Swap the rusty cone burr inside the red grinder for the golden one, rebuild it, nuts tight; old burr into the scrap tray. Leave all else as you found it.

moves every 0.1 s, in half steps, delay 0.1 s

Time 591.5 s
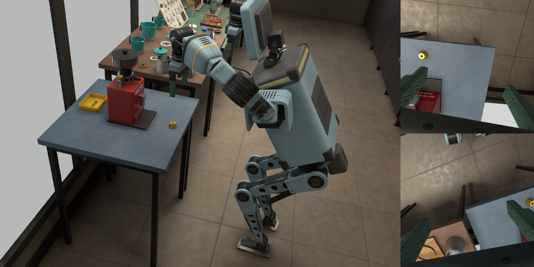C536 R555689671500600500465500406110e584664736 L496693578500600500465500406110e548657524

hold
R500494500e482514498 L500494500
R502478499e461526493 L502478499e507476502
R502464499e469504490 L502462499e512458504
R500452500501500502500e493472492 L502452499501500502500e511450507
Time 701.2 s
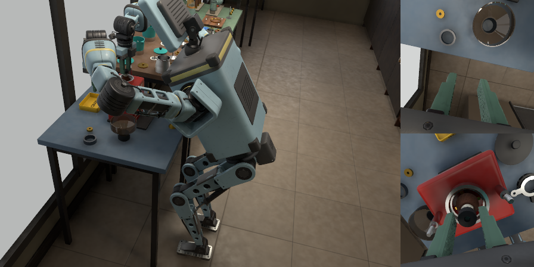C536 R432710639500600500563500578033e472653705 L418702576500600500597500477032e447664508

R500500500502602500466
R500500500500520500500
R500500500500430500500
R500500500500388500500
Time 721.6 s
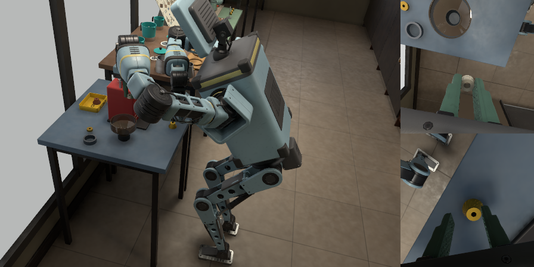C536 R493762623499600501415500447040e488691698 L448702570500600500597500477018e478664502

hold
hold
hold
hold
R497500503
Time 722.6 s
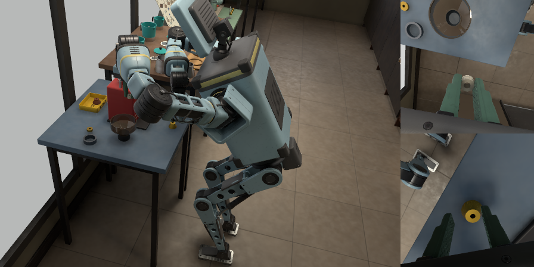C536 R493762623499600500415499447040e488691699 L448702570500600500597500477018e478664502

R483500514
R484500512
R491500506
hold
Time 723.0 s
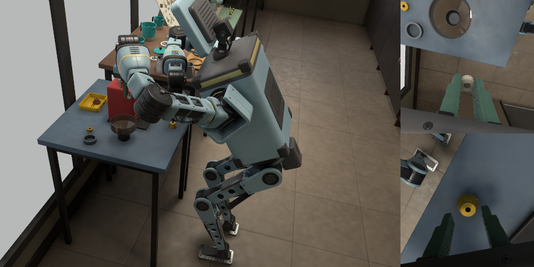C536 R489761626500600500415500448040e489691701 L448702571500600500597500477018e478664502

R500500500
hold
R500502500
R500514500
R500528500
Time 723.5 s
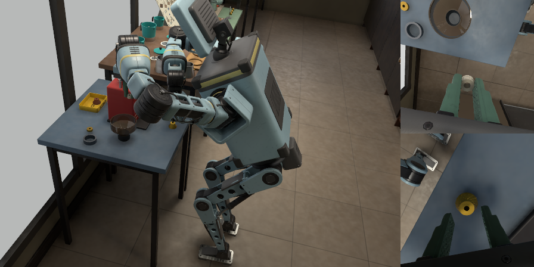C536 R489763626500600500415500448040e489692701 L448702570500600500597500477018e478664502

R500532500
R500528500
R500520500
R502510500
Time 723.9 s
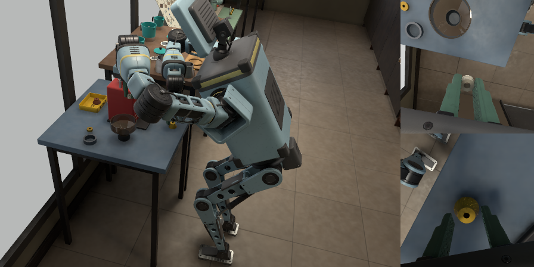C536 R489769626500600500415500448040e488696701 L448702570500600500597500477018e478664502

R500504500
hold
hold
R500500500498500500460
hold
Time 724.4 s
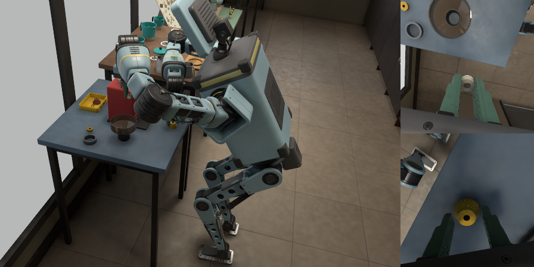C536 R489769626500600500415500448040e488696701 L448702570500600500597500477018e478664502

hold
hold
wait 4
R502500500
hold
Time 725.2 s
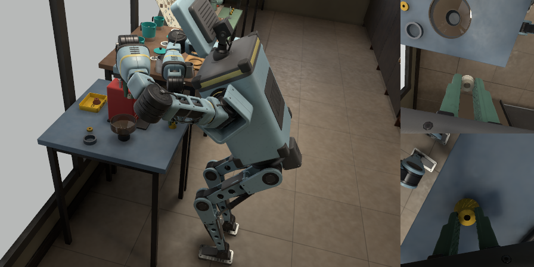C536 R489769626500600499415499448022e488696701 L448702570500600500597500477018e478664502

hold
hold
R500476500e501478496
R500448500
R498416500
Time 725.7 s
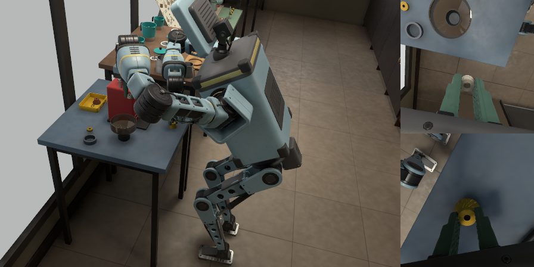C536 R489766626500600499415499447022e489692702 L448702571500600500597500477018e478664502

R498392500
R499374502502500500500
R497368503e519424504
R490366502e523424503
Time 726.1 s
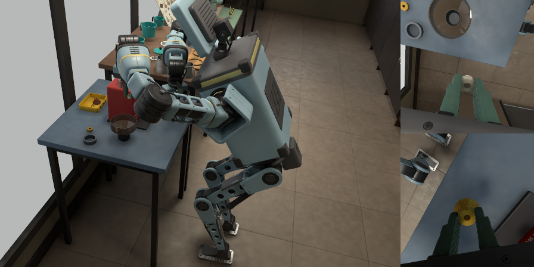C536 R489741626500600500415500448022e492677703 L448702570500600500597500477018e477664502

R478368503500500502500
R457376508
R434388516
R408410520
